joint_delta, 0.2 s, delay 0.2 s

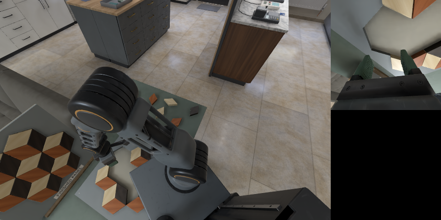R joints -44 31 126 1 22 -48, 314 249 912, 0 1 -100, -100 -2 0, 68. Torso joints 583. Base. Camera 1 128 1600, 48 -31 -82, -54 -84 0

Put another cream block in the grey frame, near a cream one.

R657530437486533342500 B500500500
